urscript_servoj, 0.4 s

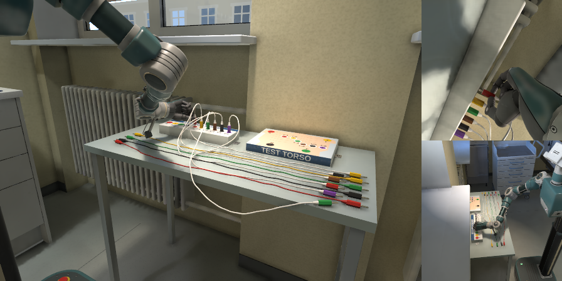R joints 41 33 -86 83 -34 -76 32, 599 -215 74, 49 -84 -24, 86 51 -2, 0, tips 17 36 105, 19 57 108, 6 45 63, -10 43 56, -22 41 51. Torso joints 778. Base. Camera -287 -780 338, 82 47 -32, 49 -87 1
servoj([0.7105, 0.5810, -1.5073, 1.4431, -0.6016, -1.3241, 0.5642])
rq_move(254)
set_thumb([0.017, 0.036, 0.105])
set_index([0.019, 0.057, 0.108])
set_middle([0.006, 0.045, 0.063])
set_ring([-0.010, 0.043, 0.056])
set_little([-0.022, 0.041, 0.051])
set_torso([0.778])
set_base([0.000, 0.000, 0.0000])

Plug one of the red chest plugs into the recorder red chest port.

servoj([0.6915, 0.5679, -1.5105, 1.4067, -0.6227, -1.3111, 0.6008])
rq_move(255)
set_thumb([0.022, 0.060, 0.090])
set_index([0.024, 0.034, 0.091])
set_little([-0.021, 0.041, 0.051])
set_base([0.000, 0.000, -0.0005])
